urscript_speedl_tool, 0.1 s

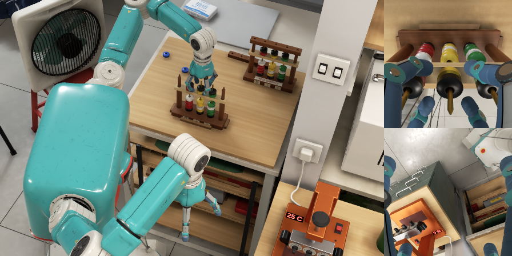R 18 1152 732, 0 100 0, 6 0 100, 126, tips 0 -73 123, 72 0 123, 0 72 123, -72 0 123. L 67 1429 1417, 0 100 1, 91 0 41, 48, tips 0 31 123, 30 0 123, 0 -30 123, -30 0 123. Base. Camera 2349, 2 76 65, 100 -3 0

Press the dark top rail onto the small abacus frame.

speedl(in_tool([0.000, 0.000, 0.000, 0.00, 0.00, 0.00]), a=5) # right
rq_move(0) # right
set_thumb([0.000, 0.000, 0.000]) # right
set_index([0.000, 0.000, 0.000]) # right
set_middle([0.000, 0.000, 0.000]) # right
set_ring([0.000, 0.000, 0.000]) # right
speedl(in_tool([0.000, 0.000, 0.000, 0.00, 0.00, 0.00]), a=5) # left
rq_move(145) # left
set_thumb([0.000, 0.010, -0.003]) # left
set_index([0.000, 0.000, 0.000]) # left
set_middle([0.000, 0.000, 0.000]) # left
set_ring([0.000, 0.000, 0.000]) # left
set_base([0.000, 0.000, 0.00])
